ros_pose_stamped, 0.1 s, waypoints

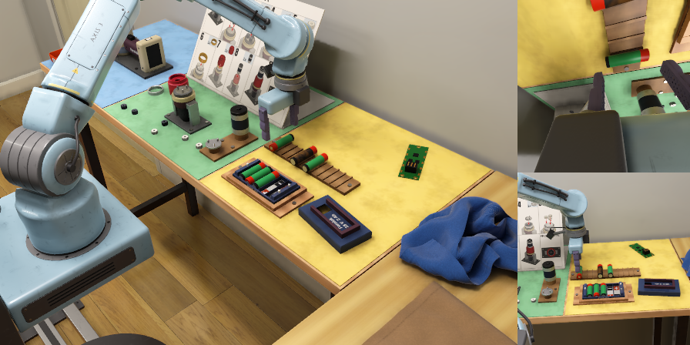R 561 -124 900, 1 0 -100, -100 0 -1, 72. Camera -147 -903 1549, 49 63 -60, 76 -65 -6
pose: {position: {x: 0.5608, y: -0.1238, z: 0.9003}, orientation: {x: -0.707, y: 0.707, z: -0.003, w: 0.002}}
gripper: {position: 0.0718}

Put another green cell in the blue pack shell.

pose: {position: {x: 0.5594, y: -0.1242, z: 0.8855}, orientation: {x: -0.707, y: 0.707, z: -0.003, w: 0.003}}
